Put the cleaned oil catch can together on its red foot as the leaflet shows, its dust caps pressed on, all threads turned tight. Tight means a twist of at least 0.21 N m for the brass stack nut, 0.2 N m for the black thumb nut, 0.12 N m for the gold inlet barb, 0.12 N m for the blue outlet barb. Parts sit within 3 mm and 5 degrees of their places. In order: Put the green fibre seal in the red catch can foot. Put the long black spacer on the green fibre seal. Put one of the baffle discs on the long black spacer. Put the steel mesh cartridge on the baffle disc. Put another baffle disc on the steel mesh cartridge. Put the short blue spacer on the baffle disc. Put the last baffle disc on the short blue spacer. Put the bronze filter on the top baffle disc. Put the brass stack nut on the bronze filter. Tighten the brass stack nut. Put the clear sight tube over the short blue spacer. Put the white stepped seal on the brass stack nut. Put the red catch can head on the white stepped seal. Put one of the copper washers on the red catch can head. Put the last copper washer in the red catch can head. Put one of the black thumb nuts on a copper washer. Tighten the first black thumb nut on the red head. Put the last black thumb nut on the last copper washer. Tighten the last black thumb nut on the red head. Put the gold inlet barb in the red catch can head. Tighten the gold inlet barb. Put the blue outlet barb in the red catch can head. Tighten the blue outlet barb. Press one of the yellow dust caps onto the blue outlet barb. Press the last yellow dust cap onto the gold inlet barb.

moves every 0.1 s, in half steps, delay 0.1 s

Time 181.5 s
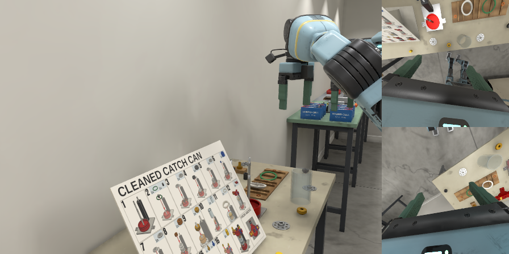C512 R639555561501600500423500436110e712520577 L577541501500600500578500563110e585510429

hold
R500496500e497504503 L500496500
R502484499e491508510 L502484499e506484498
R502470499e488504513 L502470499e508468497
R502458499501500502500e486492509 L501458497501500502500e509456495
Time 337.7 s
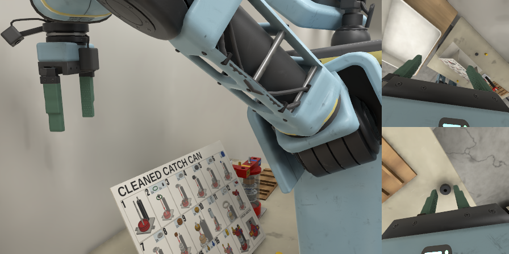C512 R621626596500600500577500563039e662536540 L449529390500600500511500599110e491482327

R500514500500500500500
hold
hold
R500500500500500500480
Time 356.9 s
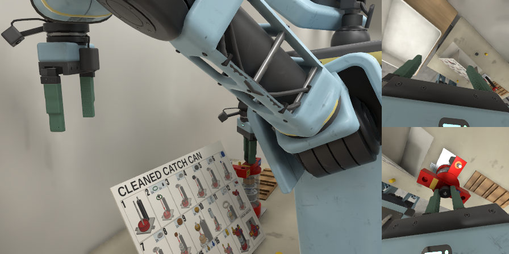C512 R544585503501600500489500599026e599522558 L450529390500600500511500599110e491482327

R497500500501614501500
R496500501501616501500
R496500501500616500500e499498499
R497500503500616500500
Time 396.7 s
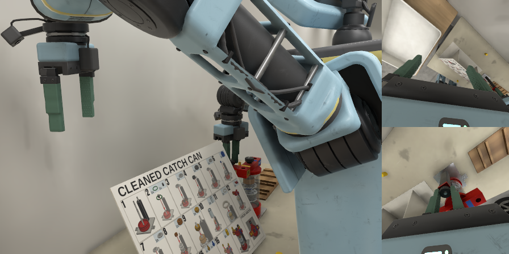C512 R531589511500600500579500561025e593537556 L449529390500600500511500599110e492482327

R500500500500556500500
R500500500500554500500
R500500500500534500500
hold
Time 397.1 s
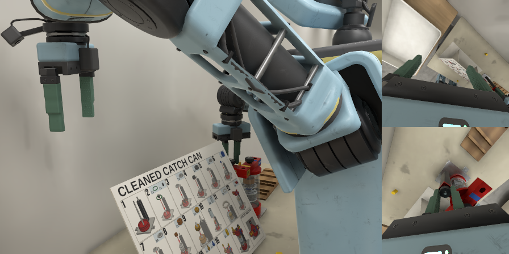C512 R531589511500600500595500530026e593538556 L449529390500600500511500599110e492482327

hold
R500500500500502500512
hold
hold
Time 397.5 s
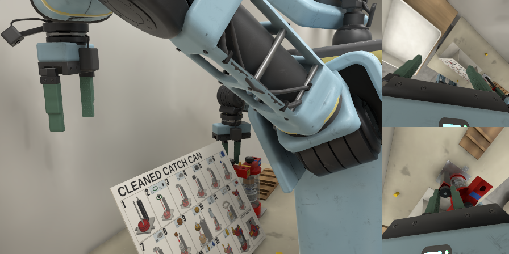C512 R531589511500600500596500528034e593538556 L449529390500600500511500599110e492482327

hold
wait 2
R495482518
R492468541
R499474572500498500500
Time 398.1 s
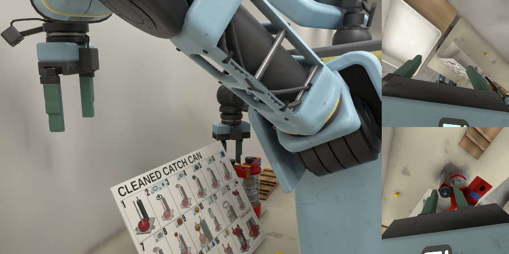C512 R530588512500600500596500528038e594537556 L449529390500600500511500599110e492482327

R511496597500494500500
R521518610500492500500e566494509
R527532610500490500500e565496505
R529538613500490500500
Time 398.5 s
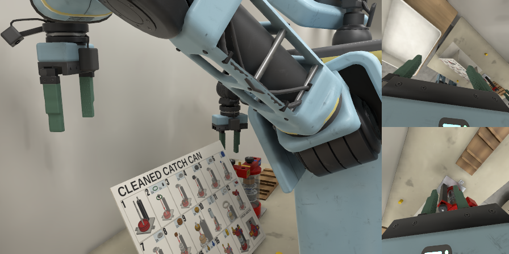C512 R532586530500600499595500531038e604535558 L449529390500600500511500599110e492482327

R529538613501490501500
R531542611500488500500
R528540611501488499497
R528538611503490500500
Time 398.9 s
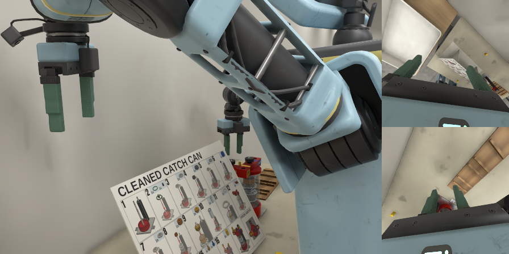C512 R538595554500600499592500538038e615536558 L449529390500600500511500599110e492482327

R529538610501490501500
R529538610500490500500
R527538610500490500500
R527538610501490501500
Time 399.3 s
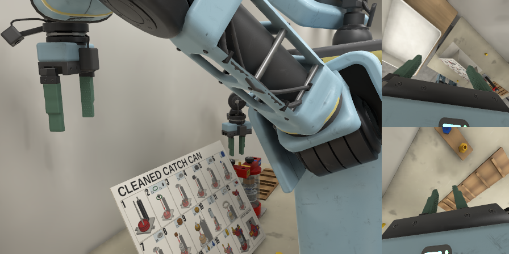C512 R544603578501600499589500545035e618538558 L450529390500600500511500599110e492482327

R527538601503490500500
R518536571503492500500e473508501
R507534540
R501520516
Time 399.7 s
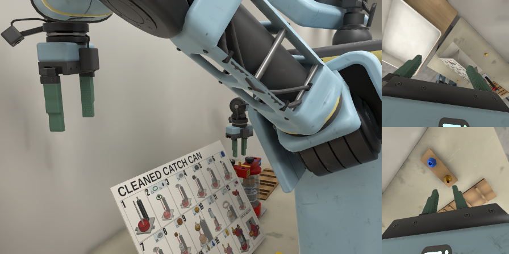C512 R550611599501600499586500551035e613540558 L450529391500600500511500599110e492482327

R500508503
hold
hold
R500518500
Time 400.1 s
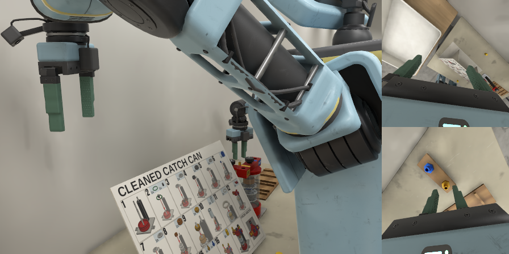C512 R550614601500600500586500551035e612541558 L450529390500600500511500599110e492482327

R501534499
R500538497
R499534499
R500532500
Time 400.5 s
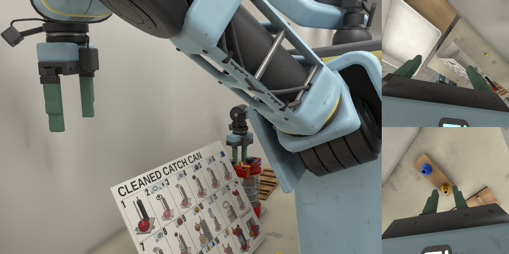C512 R550620601500600500586500551035e611543557 L449529390500600500511500599110e492482327

R500528500
R500518500
hold
hold
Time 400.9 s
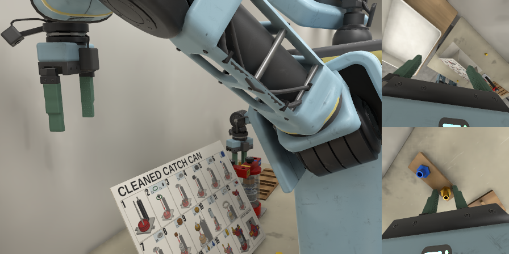C512 R550625601500600500586500551035e609546557 L449529390500600500511500599110e492482327

R500498500500500500480
hold
R500500500
hold
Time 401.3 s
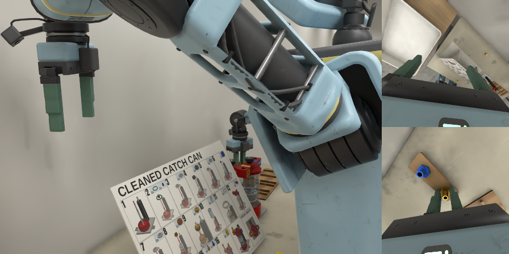C512 R550625601500600500586500551021e609546557 L449529390500600500511500599110e492482327

hold
R500500500500500500493
R500500500500500500504
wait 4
R499476496500494500500
R495452489500482500500
R485446470500450500500
R480458450500418500500
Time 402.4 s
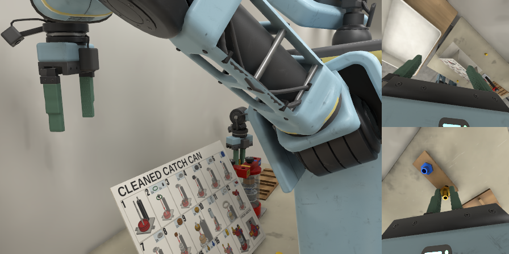C512 R550620599500600500583500556021e611543557 L449529391500600500511500599110e492482327

R475464441500404500500
R475466441499400499500
R473466440499398499500
R473466440499400501500
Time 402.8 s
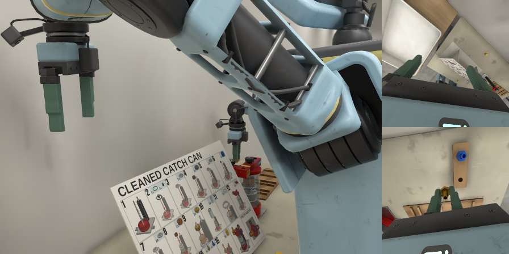C512 R545611588500600500530500595021e614540558 L449529390500600500511500599110e492482327

R475466438499402501500e500484503
R476466437500400500500e496484501
R478466436499400499500e493488501
R479464434500400500500
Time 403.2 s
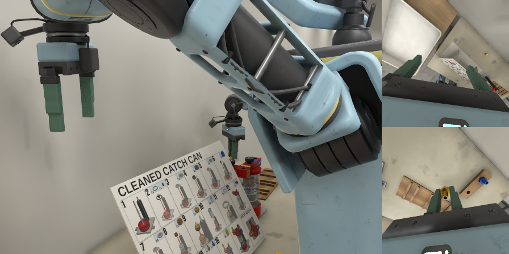C512 R540604575500600500457500590021e614538558 L450529390500600500511500599110e492482327

R485470429499400499500
R486466427500400500500
R488464426500400500500
R491466421500400500500
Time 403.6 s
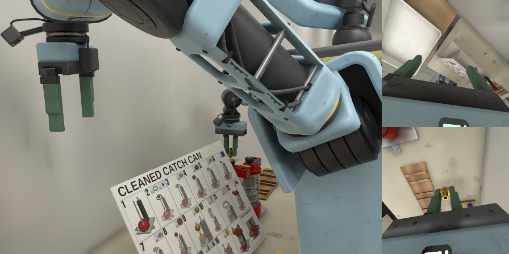C512 R536597560500600500407500538021e613536558 L449529390500600500511500599110e492482327

R494466418499400499500
R495466416499400499500e482486501
R498466414499400499500e479484501
R501468411500402500500e476488501
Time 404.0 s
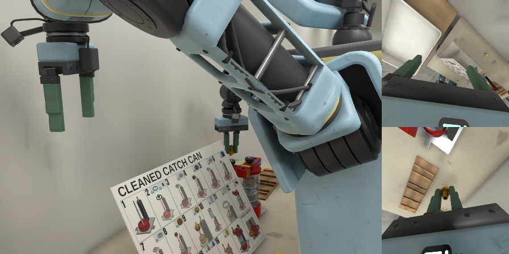C512 R534589543500600500406500465021e610534558 L449529390500600500511500599110e492482327

R504468408500400500500e470492501
R507466405499400499500e465490498
R507464403499400499500e458490496
R507464403500400500500e449488493
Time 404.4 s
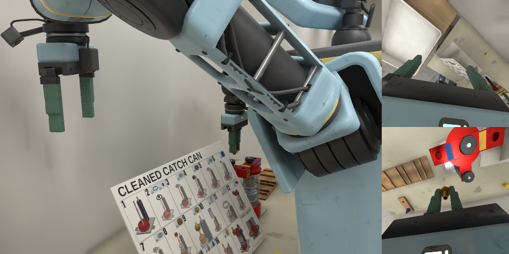C512 R535582523500600500455500411021e604532558 L449529390500600500511500599110e492482327

R508470404499402499500e441488493
R507470405499402499500
R507490411500408500500
R505514424500422500500
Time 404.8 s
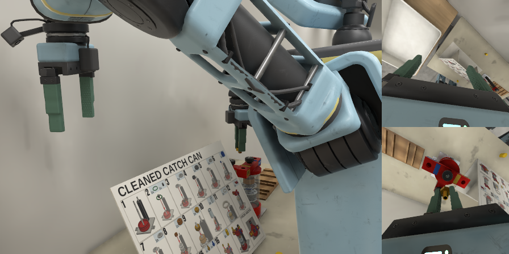C512 R537575502501600500527500404021e592529556 L449529390500600500511500599110e492482327

R504536455499452499500
R500544486
R500530500
R501510501
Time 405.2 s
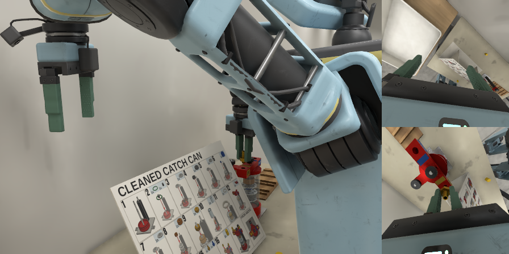C512 R538581492501600500561499420021e583533554 L449529390500600500512500599110e492482327

hold
hold
R499502499
R497504500
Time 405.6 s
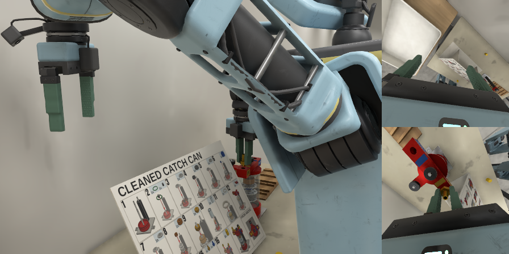C512 R538582492501600500560499420021e584534554 L450529390500600500511500599110e492482327

R497504500
R499504499
R500510500
R500514500
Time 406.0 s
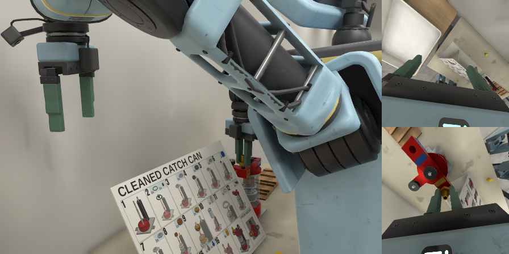C512 R538583492501600500560499420021e583534554 L449529390500600500511500599110e492482327

hold
hold
hold
R500504500500536503500
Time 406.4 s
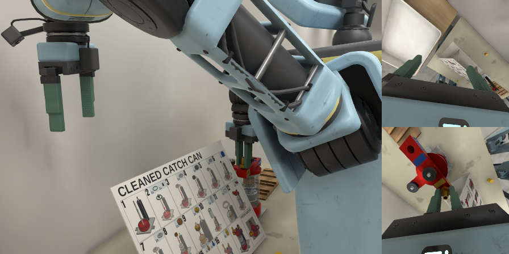C512 R538585492501600500560499420021e583535554 L450529390500600500511500599110e492482327

R500504500500576503500e503496500
R500504500500600500500
R500504500500612500500
R499504499500616500500
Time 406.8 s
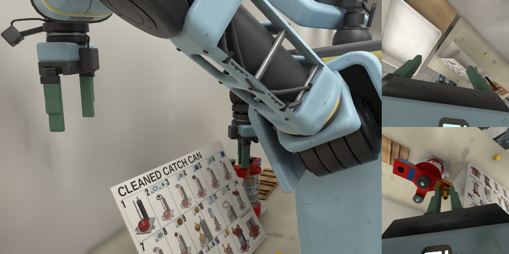C512 R538585492500600500509500400021e584535554 L450529390500600500511500599110e492482327

R499504499500616500500
R499504499500618500500e499500499
R499504499500618500500
R499504499500618500500
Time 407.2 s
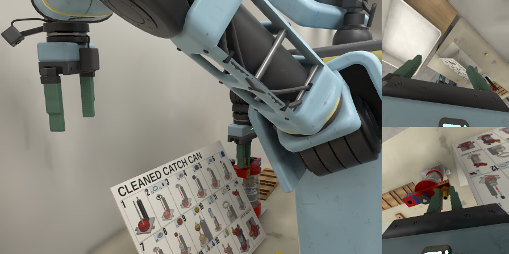C512 R538585492500600500431500428021e583535554 L450529390500600500512500599110e492482327

R499502499500616500500
R499502499500618500500e497500500
R499502499500622500500
R499502499500622500500
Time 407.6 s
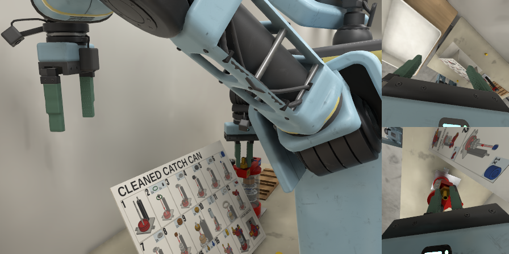C512 R538585492500600500400500505021e583536554 L450529391500600500511500599110e492482327

R499502499500622500500
R499502499500622500500e500500500
R497502500500622500500
R497502500500624500500
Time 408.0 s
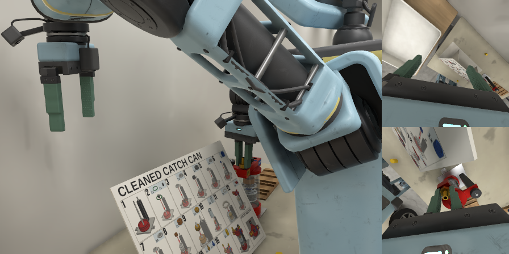C512 R538585492500600500440500580021e583536554 L450529390500600500511500599110e492482327

R497502500500624500500
R497502500500624500500e499500501
R497502500500622500500
R499502501500622500500
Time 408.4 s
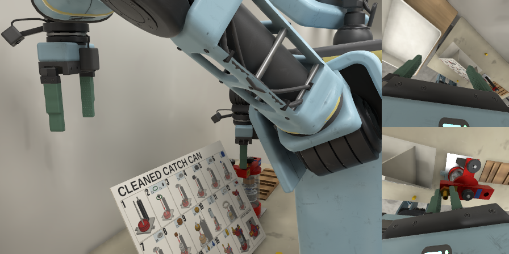C512 R537585492501600500526500597021e583537553 L450529390500600500511500599110e492482327

R499502501500622500500
R499502501500620500500e500500500
R499502501500620500500
R500502500500614500500
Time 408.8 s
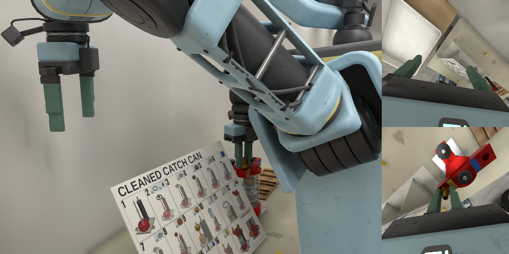C512 R538585492500600500586500551021e584537554 L450529390500600500511500599110e492482327

R500502500500602500500
R500502500500552500511
R499502501500474500500
R497502500501414499500e497492500
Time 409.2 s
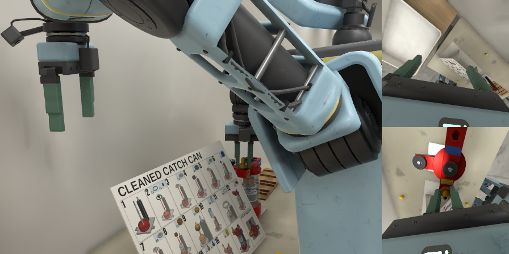C512 R538585492500600500600500492030e584538554 L450529390500600500511500599110e492482327

R499500499501388499500
R499498499500380500500
R500500500500380500500
R500500500500378500500
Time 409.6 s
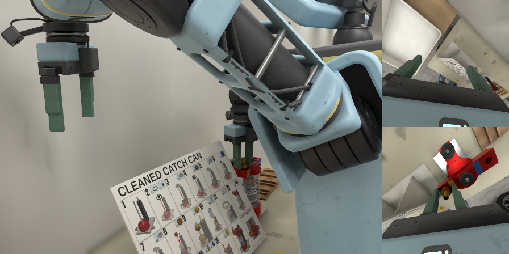C512 R537585492500600500574500567032e583537553 L449529390500600500511500599110e492482327

R501500499500378500500e499494501
R500500500500378500500
R500500500500380500500
R500498500500382500500
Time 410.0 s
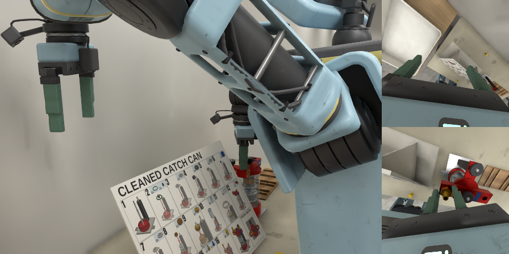C512 R537585492500600500494500600032e583537554 L449529390500600500511500599110e492482327

R501500501500384500500e501494501
R500500500500384500500
R500500500500384500500
R500500500500384500500
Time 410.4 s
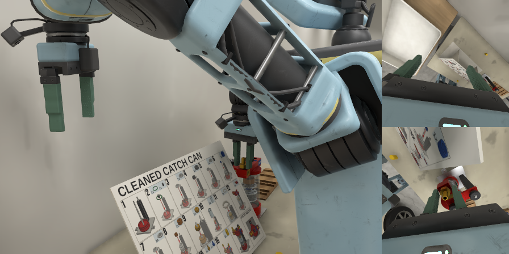C512 R537585492500600500420500561032e583536554 L449529390500600500511500599110e492482327

R500500500500384500500e503494500
R500500500500384500500
R500500500500384500500
R501502499500384500500
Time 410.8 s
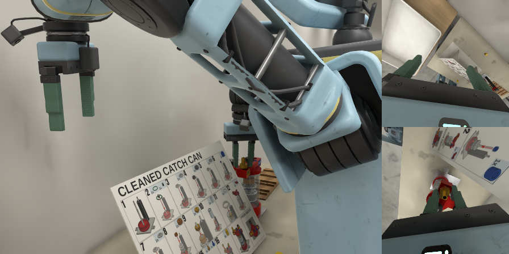C512 R537585492500600500402500480032e583535554 L450529390500600500511500599110e492482327

R500500500500386500500
R500500500500386500500e499494501
R500500500500386500500
R500500500500384500500
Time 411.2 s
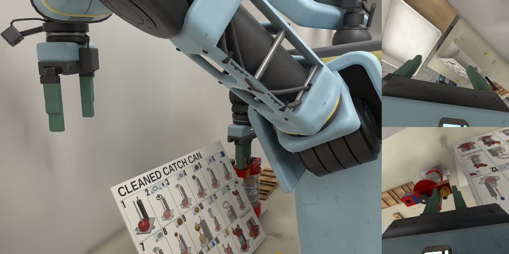C512 R537585492500600500450500413032e584536554 L449529390500600500511500599110e492482327

R500498500500388500500
R500500500500402500486
R500500500500472500500e499494499
R500500500500552500500
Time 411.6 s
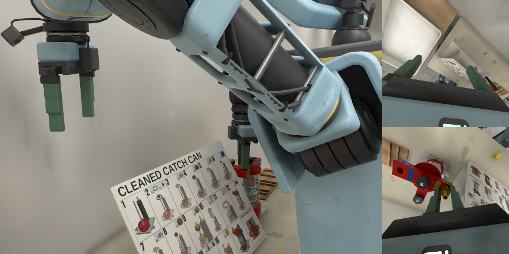C512 R537585492501600499517499401024e584536554 L450529390500600500512500599110e492482327

R500502500500598500500
R500502500500612500494
R500502500500616500500
R500502500501616499500e499498499
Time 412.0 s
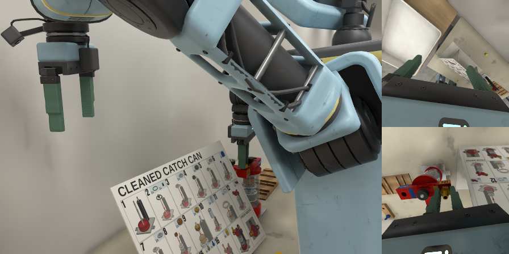C512 R537585492500600499452500412023e584536554 L450529390500600500511500599110e492482327

R500502500501616499500
R499500499500616500500
R499500499500616500500
R499500499500616500500e499500501
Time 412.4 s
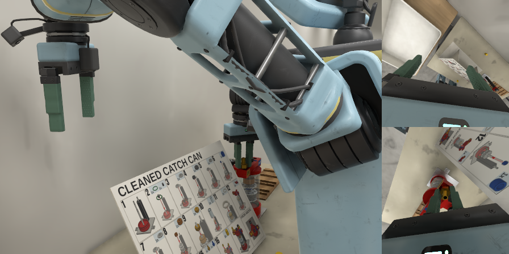C512 R538585492500600500402500478023e584536554 L450529391500600500511500599110e492482327

R499500499500616500500
R499500499499616501500
R499500499499616501500
R499500499500616500500e500498500
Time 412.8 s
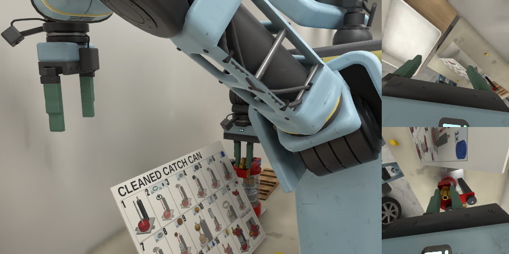C512 R538585492500600500420500559023e583536554 L450529390500600500511500599110e492482327

R499500499500616500500
R499500499500614500500
R499500499500616500500
R499500499500616500500
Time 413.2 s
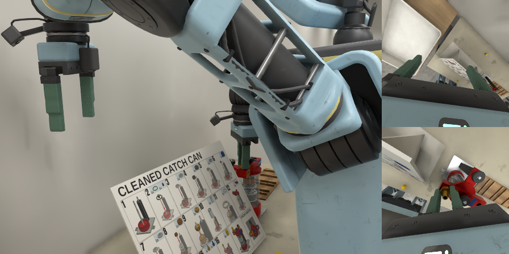C512 R538585492501600500491500600023e584537553 L450529391500600500511500599110e492482327

R499500499501616501500e499498501
R499500499501614501500
R499500499500614500500
R500500500500616500500
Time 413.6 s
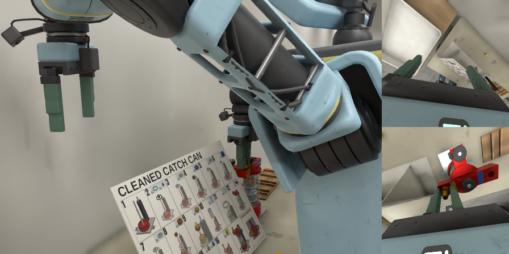C512 R538585492500600500569500572023e583537553 L450529390500600500511500599110e492482327

R500500500500616500500e500500500
R500500500500612500500
R500500500500602500500
R500500500500566500500
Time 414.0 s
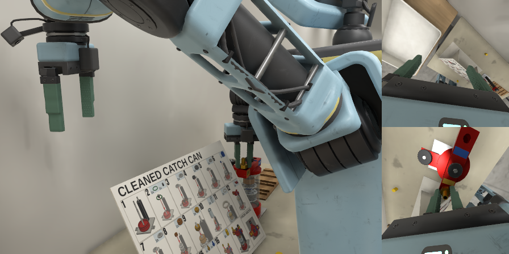C512 R538585492500600500600500507023e584538553 L449529390500600500511500599110e492482327

hold
R500500500500504500500
hold
R500500500499496499510
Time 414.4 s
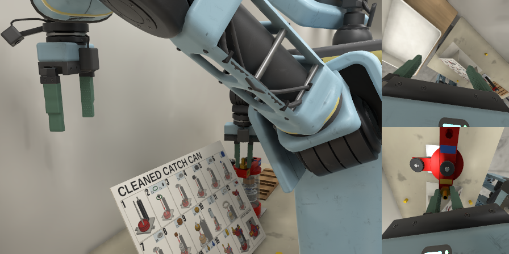C512 R538585492500600500598500478023e584538553 L449529390500600500511500599110e492482327

R500500500499462499509
R499500501500422500500e499492501
R499500501500396500500
R500500500500388500500
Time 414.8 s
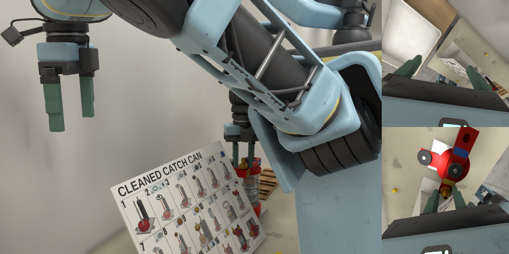C512 R537585492501600500599499516032e584538554 L449529390500600500511500599110e492482327

R500500500500386500500
R500500500500384500500
R500500500500384500500e500494500
R500500500500384500500
